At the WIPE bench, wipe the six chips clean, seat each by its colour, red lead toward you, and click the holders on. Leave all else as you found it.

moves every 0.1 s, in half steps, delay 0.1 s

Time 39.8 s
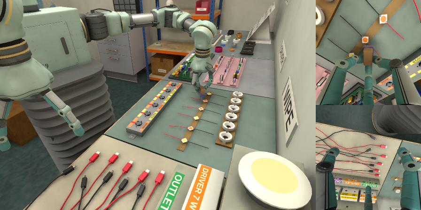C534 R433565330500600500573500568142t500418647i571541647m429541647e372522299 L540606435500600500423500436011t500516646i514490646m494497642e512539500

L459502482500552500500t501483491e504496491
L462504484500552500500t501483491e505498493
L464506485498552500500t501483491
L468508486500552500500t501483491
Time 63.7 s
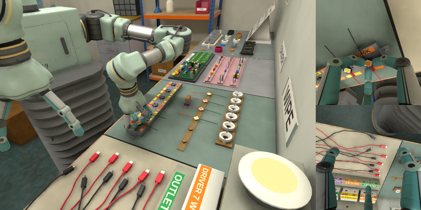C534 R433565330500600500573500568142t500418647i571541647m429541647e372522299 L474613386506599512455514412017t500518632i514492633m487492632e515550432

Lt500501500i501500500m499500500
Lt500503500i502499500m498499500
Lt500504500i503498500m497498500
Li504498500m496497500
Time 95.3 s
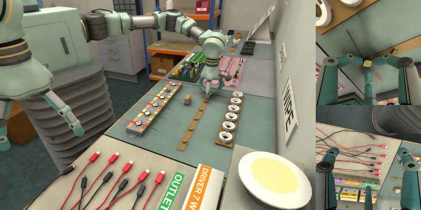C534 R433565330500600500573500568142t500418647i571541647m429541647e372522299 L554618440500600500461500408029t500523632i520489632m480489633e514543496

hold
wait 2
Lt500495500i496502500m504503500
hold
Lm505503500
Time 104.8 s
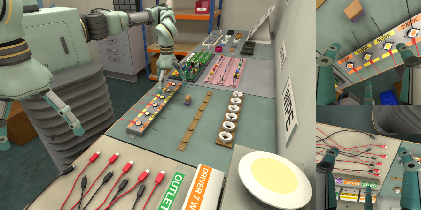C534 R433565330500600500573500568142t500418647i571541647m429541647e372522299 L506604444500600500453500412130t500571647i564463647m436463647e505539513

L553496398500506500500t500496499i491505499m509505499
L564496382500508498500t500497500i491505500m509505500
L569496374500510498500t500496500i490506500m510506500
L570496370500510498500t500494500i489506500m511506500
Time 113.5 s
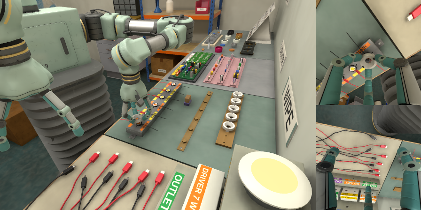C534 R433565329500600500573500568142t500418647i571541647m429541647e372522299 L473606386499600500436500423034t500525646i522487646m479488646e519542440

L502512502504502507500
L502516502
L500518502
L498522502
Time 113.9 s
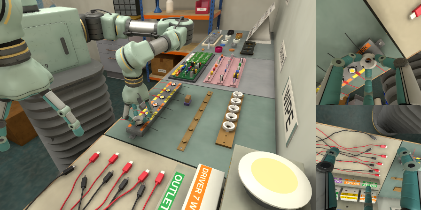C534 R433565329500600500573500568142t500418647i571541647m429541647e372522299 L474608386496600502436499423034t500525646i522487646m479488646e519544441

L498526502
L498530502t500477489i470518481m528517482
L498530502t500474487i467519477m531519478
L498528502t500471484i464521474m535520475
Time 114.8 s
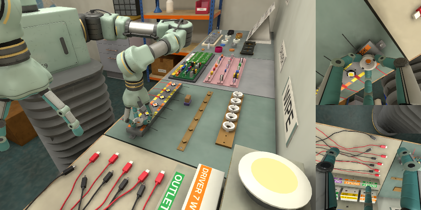C534 R433565330500600500573500568142t500418647i571541647m429541647e372522299 L474611386496600502436499424033t500524645i521487645m479487645e519546441

L498514502
L498506502
L498500502
L498494502
L498494500
L498494500
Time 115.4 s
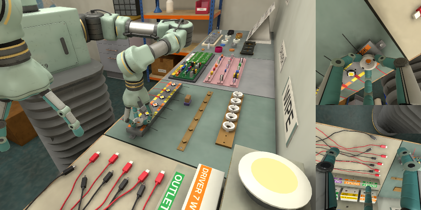C534 R433565329500600500573500568142t500418647i571541647m429541647e372522299 L474611386496600502436499424033t500524645i522487645m479487645e519546441

hold
hold
Lt500477489i470517481m529517482
Li470517482
Lt500474487i467519478m532519478
Lt500472485i464521475m535521475
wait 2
Lt500485494i480512490m519512490
Lt500500501i499500500m501500500
Lt500502500i501499500m499499500
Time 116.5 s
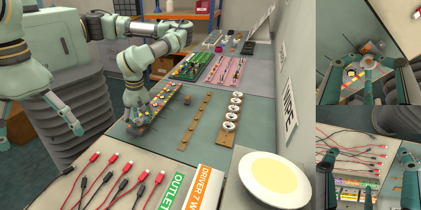C534 R433565330500600500573500568142t500418647i571541647m429541647e372522299 L474610386496600502436499423035t500525646i522487646m478487646e519546440

Lt500502500i502499500m498499500
Lt500503499i502499499m498499499
Lt500503500i503499500m497499500
Lt500502500
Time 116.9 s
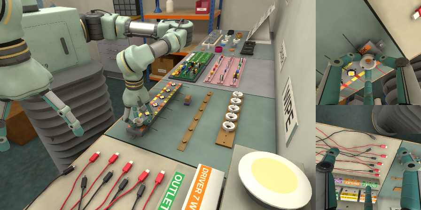C534 R433565329500600500573500568142t500418647i571541647m429541647e372522299 L474610386495600502436499423042t500529646i525485646m475485646e519546440

Lt500501500i502499500m498499500
Lt500502500i502499500m498499500
Lm498499500
L498490502t500503501
L498478502e500498500
L500462502
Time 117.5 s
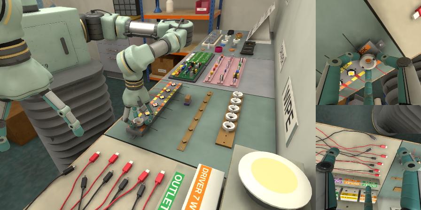C534 R433565329500600500573500568142t500418647i571541647m429541647e372522299 L474609386495600502436499423048t500532646i528484646m472484646e519545441

L504448501i501500500
L520448500
L545460498500500498500
L574474494
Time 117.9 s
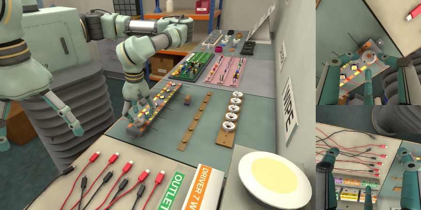C534 R433565329500600500573500568142t500418647i571541647m429541647e372522299 L476602386496600502436499423049t500533647i528484646m472484646e519541442

L603488492
L625494489500500498500
L637496490497500497500
L643498489
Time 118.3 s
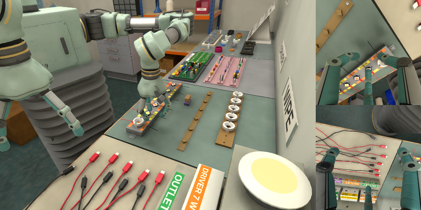C534 R433565330500600500573500568142t500418647i571541647m429541647e372522299 L494601384496600502436499423049t500533647i528484646m472484646e520538449

L647496488
L647498488
L647496488499498496500
L647496488
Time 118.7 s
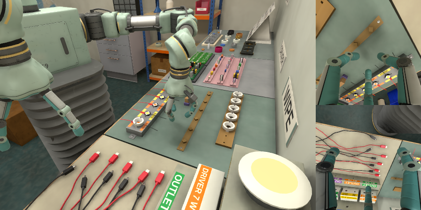C534 R433565330500600500573500568142t500418647i571541647m429541647e372522299 L517601382497600501436499423049t500533647i528484646m472484646e521536452

L645496489
L645498489497500497500
L643502489
L631510492497500497500
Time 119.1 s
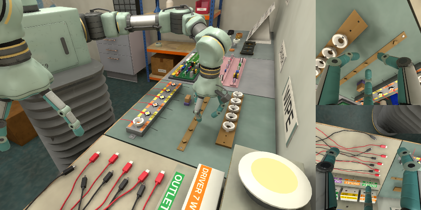C534 R433565330500600500573500568142t500418647i571541647m429541647e372522299 L537601380498600501436499423049t500533647i528484646m472484646e520535449

L615524491
L585536494499500496500
L555540498
L529534500
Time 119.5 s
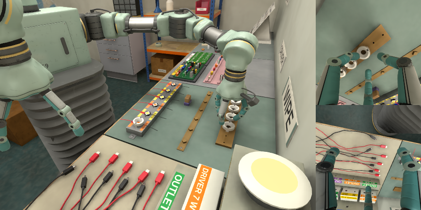C534 R433565330500600500573500568142t500418647i571541647m429541647e372521299 L555606378499600500436499423049t500533647i528484646m472484646e518538438

hold
hold
hold
hold
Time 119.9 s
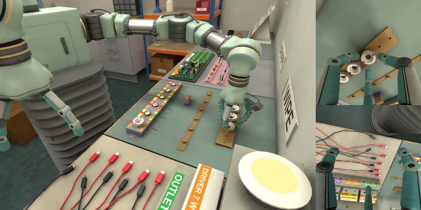C534 R433565330500600500573500568142t500418647i571541647m429541647e372521299 L557609378500600500436500423049t500533647i528484646m472484646e518540437

L496498501
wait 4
L495496503
hold
hold
L496496501
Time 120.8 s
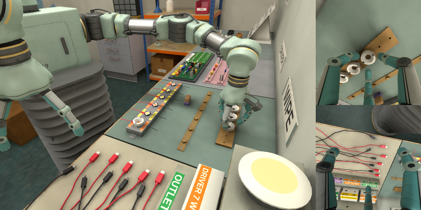C534 R433565330500600500573500568142t500418647i571541647m429541647e372522299 L557609379500600500436500423049t500533647i528484646m472484646e518540437

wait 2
L496504501
L496514501
L496522501
L498524500
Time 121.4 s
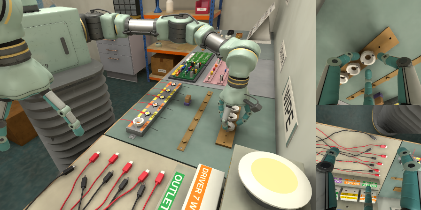C534 R433565330500600500573500568142t500418647i571541647m429541647e372521299 L557611378500600500436500423049t500533647i528484646m472484646e518541437

L498518500
hold
L496502501
hold
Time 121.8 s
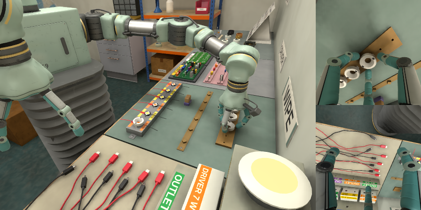C534 R433565330500600500573500568142t500418647i571541647m429541647e372521299 L557614378500600500436500423049t500533647i528484646m472484646e518543436

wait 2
Lt500496500i497501500m503502500
Lt500495500i496502500
Lt500495500
Lt500495500i496502500m503502500
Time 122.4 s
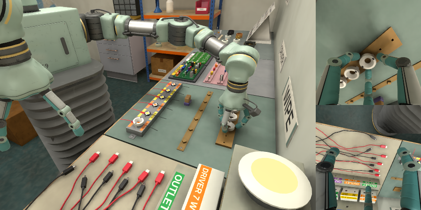C534 R433565330500600500573500568142t500418647i571541647m429541647e372521299 L557614378500600500436500423043t500529647i526485646m474485646e518543437

Lt500495500i496502500m503502500
Lt500495500m503502501
Lt500499500i499501500m501500500
Lt500488495i485509494m515508494
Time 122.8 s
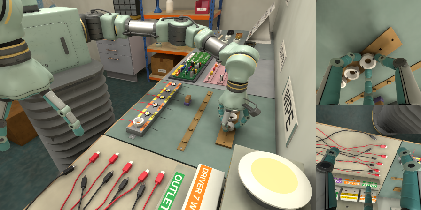C534 R433565330500600500573500568142t500418647i571541647m429541647e372521299 L557614378500600500436500423038t500525647i524486647m476486647e518543437

Lt500477488i472517483m528516483
Lt500470482i464521474m536521474
L496494501t500471483
L496482501t500472484i465520475m534520476
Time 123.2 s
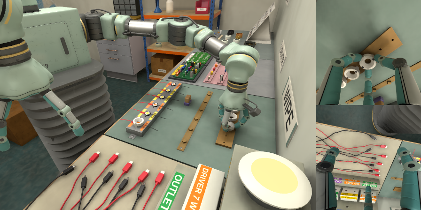C534 R433565330500600500573500568142t500418647i571541647m429541647e372522299 L557614378500600500436500423034t500523646i522487646m478487646e518543437

L496466501t500473485m534521476
L495446503
L489434505
L468440511
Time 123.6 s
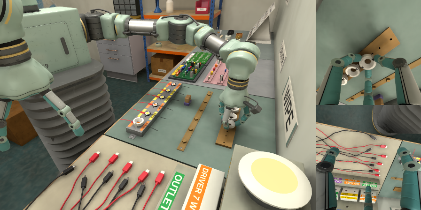C534 R433565330500600500573500568142t500418647i571541647m429541647e372521299 L557609378500600500436500423034t500523645i522486646m478487646e518539438

L445456518
L412476527
L387486535
L366494542
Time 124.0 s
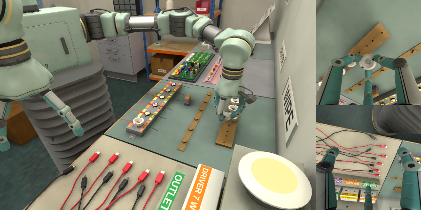C534 R433565330500600500573500568142t500418647i571541647m429541647e372522299 L548603381500600500436500423034t500523645i522486646m478487646e520535447

L355496546500500500500
L349496547
L347496548e503514551
L347496548
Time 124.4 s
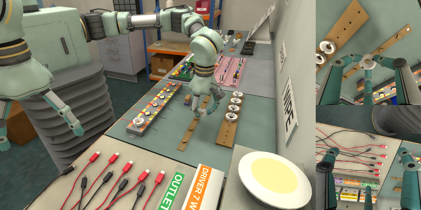C534 R433565330500600500573500568142t500418647i571541647m429541647e372522299 L527602388501600500436500423034t500523645i522486646m478487646e521536459

L347498548
L346498546
L351498547
L358502543
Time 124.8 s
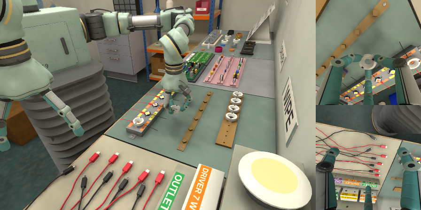C534 R433565330500600500573500568142t500418647i571541647m429541647e372522299 L503603395501600500436500423033t500523645i522486646m478487646e521538462

L372504540
L401512532
L431516523
L460514513i466522475m535520475
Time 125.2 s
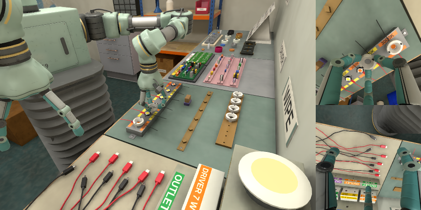C534 R433565330500600500573500568142t500418647i571541647m429541647e372522299 L485604400501600500436500423033t500523645i522486646m478487646e521541460

hold
hold
hold
hold
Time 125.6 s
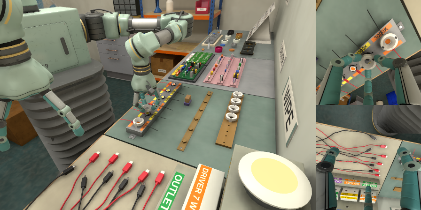C534 R433565330500600500573500568142t500418647i571541647m429541647e372522299 L481605401500600500436500423033t500523645i522487646m478486646e521542459

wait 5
L500498500
hold
hold
hold
L498502500
L498506500502500500500t500474486i465520475
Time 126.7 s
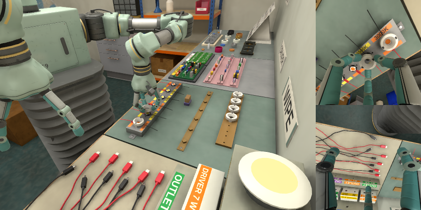C534 R433565330500600500573500568142t500418647i571541647m429541647e372522299 L481606401500600500436500423033t500523645i522487646m478486646e521542459

L498510500
L500512500
L500516500
L500518500
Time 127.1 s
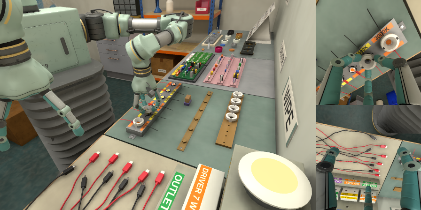C534 R433565330500600500573500568142t500418647i571541647m429541647e372522299 L482607401500600501436501423033t500523645i522487646m478486646e521543458

L498522500
L498526500
L498530500
L500532502
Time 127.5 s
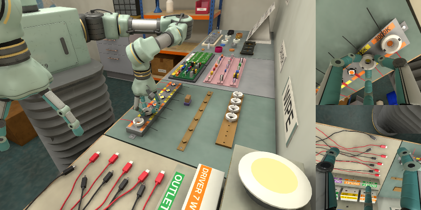C534 R433565330500600500573500568142t500418647i571541647m429541647e372522299 L481610401500600501436501423033t500523645i521487645m478487645e521545458

L500526502t500472485i467520477m534520477
hold
hold
hold
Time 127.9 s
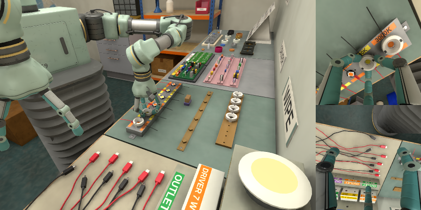C534 R433565330500600500573500568142t500418647i571541647m429541647e372522299 L481611401500600500436500423033t500523645i521486645m477487645e521545458

hold
L498514502
L498508502
L498500502
L498494500
L498494500
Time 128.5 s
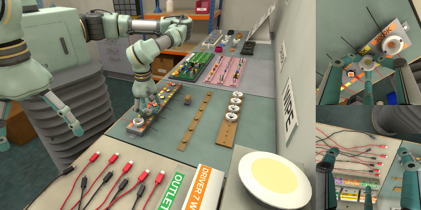C534 R433565329500600500573500568142t500418647i571541647m429541647e372522299 L481611401500600501436501423033t500523645i521486645m477487645e521545458

L498494500
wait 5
Lt500485494i482511491m519511491
Lt500499500i499500500m501500500
Lt500501500i501499500m499499500
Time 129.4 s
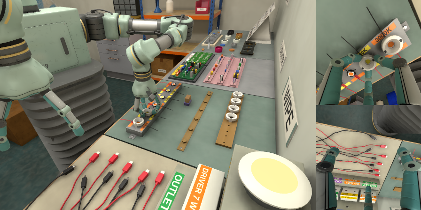C534 R433565330500600500573500568142t500418647i571541647m429541647e372522299 L481611401500600501436501423034t500523646i522486645m477486646e521545458

Lt500502500i502499500m498499500
Lt500503499i502499499m498499499
Lt500506500i504499500m497498500
Lt500506500i505499500m496498500
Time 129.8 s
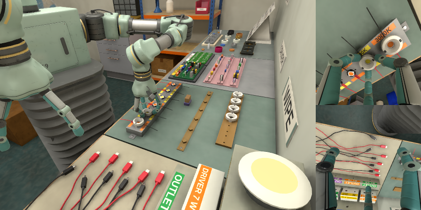C534 R433565330500600500573500568142t500418647i571541647m429541647e372522299 L482610401500600501436501423041t500526646i524484645m474485646e521544458

Lt500505501i503499501m498499501
L498490502i502499501
L498478502i501500501
L500462502t500501500
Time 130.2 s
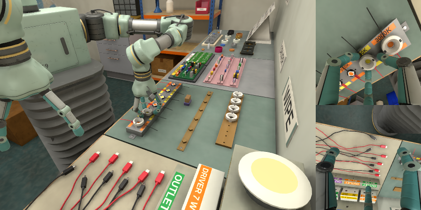C534 R433565330500600500573500568142t500418647i571541647m429541647e372522299 L482610401500600501436501423049t500532646i528483646m471483647e521544458

L504448501
L520448498
L542460495
L572476492
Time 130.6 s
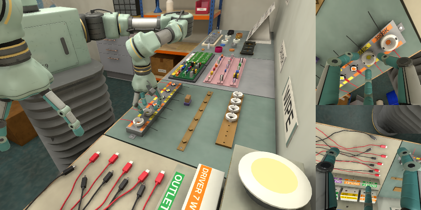C534 R433565330500600500573500568142t500418647i571541647m429541647e372522299 L483603401500600501436501423050t500533646i528484646m472483647e521539459

L602488490
L624494487
L636496487
L643496487
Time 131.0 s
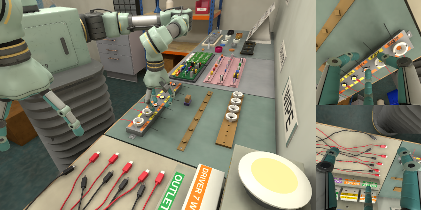C534 R433565330500600500573500568142t500418647i571541647m429541647e372522299 L499601399500600501436501423050t500533646i528484646m472483647e521537465

L645496487
L646496486
L646498484
L646498484498500498500
